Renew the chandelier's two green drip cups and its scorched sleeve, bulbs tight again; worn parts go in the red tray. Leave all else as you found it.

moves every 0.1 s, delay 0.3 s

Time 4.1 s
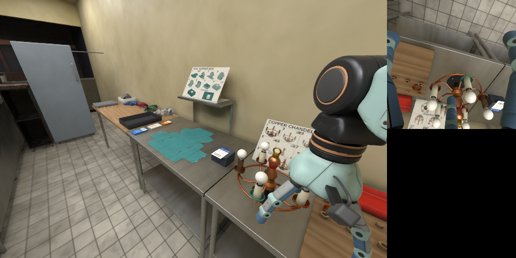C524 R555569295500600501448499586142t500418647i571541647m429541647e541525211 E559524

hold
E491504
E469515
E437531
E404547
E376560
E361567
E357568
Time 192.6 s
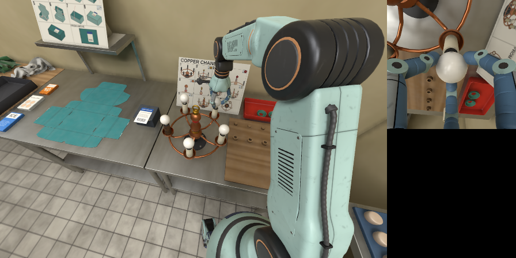C554 R529621377500600500570500571038t500473646i523513646m477514646e543528297 E496554

R500500500500556500500
R500499499500555500500
R500499500500556500500
R499500500500555499500
R500500500500555499500
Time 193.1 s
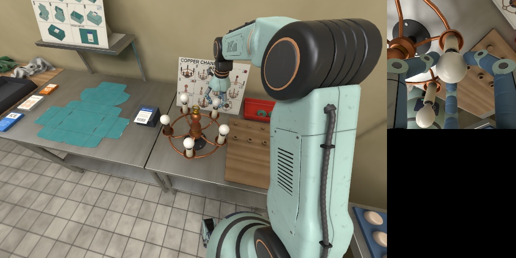C554 R529621377500600500597500476038t500473646i524513646m477514646e543528297 E496554

R500499500500551500500t500512496i486490494m513490494
R500499500500532500500t500504498i495497498m505497498
R500499500500508500500t500499500i501500500m499500500
R500499500500479500500t500497500i503502500m497502500
R500499500500456500500t500496500i504502500m496502500
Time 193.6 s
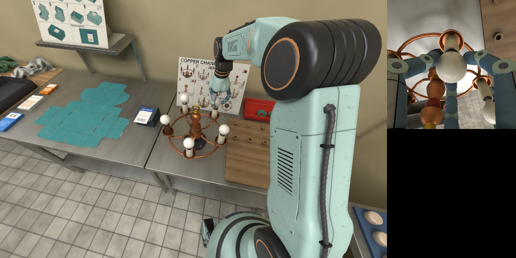C554 R529621377500600500542500409039t500472647i524514647m476514646e543528298 E496554

R500499500500447500500
R500500500500445500500
R500500500500444500500t500499500
R500500500500445501500
R500500499499445501500
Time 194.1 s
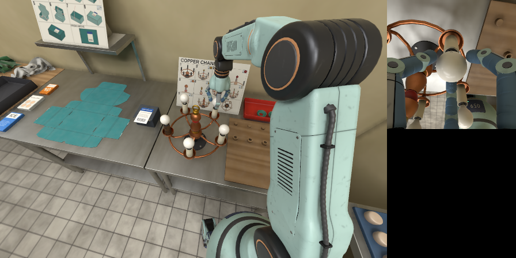C554 R529621377500600500596500471048t500468647i528516647m472516646e543528297 E496554

R500500500499445500500
R500500500500444500500
R500500500500445501500
R500500500500445501500
R500500500500445500500
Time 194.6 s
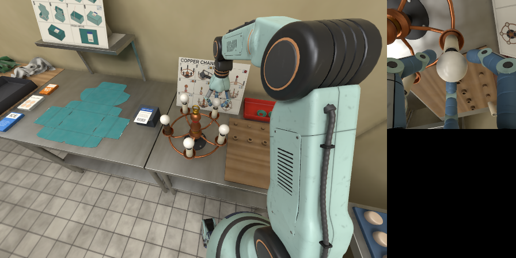C554 R529621377500600500574500567049t500468647i528516647m472516646e543528297 E496554

R500500500500445500500
R500500500499445500500
R500500500499445500500
R500500500500445500500
R500500500500446500500
